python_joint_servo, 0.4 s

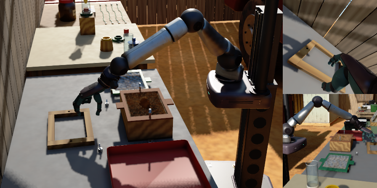R joints -42 50 -18 68 -8 22 30, 683 342 73, 12 1 -99, 97 19 12, 61, tips 15 8 124, 23 84 125, 6 85 125, -10 41 64, -22 39 58. Torso joints 600. Base. Camera 399 1802 870, 4 -90 -44, -100 -4 0
arm.servo_j([-0.727, 0.873, -0.315, 1.192, -0.134, 0.392, 0.515])
arm.gripper.move(0.061)
arm.move_thumb(0.015, 0.008, 0.124)
arm.move_index(0.023, 0.084, 0.125)
arm.move_middle(0.006, 0.085, 0.125)
arm.move_ring(-0.010, 0.041, 0.064)
arm.move_little(-0.022, 0.039, 0.058)
torso.move(0.600)
base.move(0.000, 0.000, 0.000)

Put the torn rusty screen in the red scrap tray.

arm.servo_j([-0.726, 0.867, -0.313, 1.189, -0.134, 0.400, 0.512])
arm.move_thumb(0.015, 0.007, 0.125)
arm.move_index(0.023, 0.088, 0.126)
arm.move_middle(0.006, 0.079, 0.124)
arm.move_ring(-0.010, 0.040, 0.066)
arm.move_little(-0.021, 0.039, 0.059)
